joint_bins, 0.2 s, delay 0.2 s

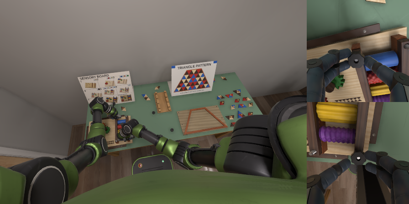R joints -50 4 77 35 -59 117, 327 153 96, 1 0 -100, 18 -98 0, 23, tips 0 -21 144, 12 19 145, -12 20 146. L joints 10 17 58 34 -95 58, 519 240 81, 1 1 -100, -32 -95 -2, 21, tips 0 18 144, 12 -20 146, -12 -20 146. Torso joints 837. Base. Camera 97 -9 1025, 48 -8 -87, -16 -99 0

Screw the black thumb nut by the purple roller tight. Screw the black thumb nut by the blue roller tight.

125 148 95 112 89 55 56 128 128 128 128 128 128 128 127 128 117 135 117 79 118 53 9 128 125 127 128 130 127 128 130 127 128 128 128 128
